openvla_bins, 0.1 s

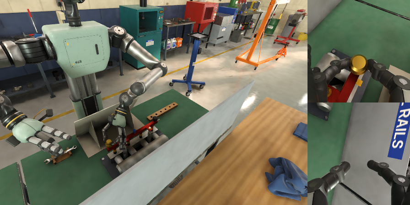R -335 170 536, 67 70 25, 65 -39 -65, 29, tips 0 -24 145, 23 102 130, 0 23 147, -23 102 130. L -228 198 792, -35 93 -14, -90 -29 32, 23, tips 0 21 144, 23 -85 143, 0 -20 146, -23 -77 145. Base. Camera 833, 5 -79 -61

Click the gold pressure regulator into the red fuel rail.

128 128 128 128 128 128 59 128 128 128 128 128 128 128 128 128 128 128 128 128 130 129 127 128 128 17 128 128 128 128 128 128 128 128 128 128 128 128 128 128 128
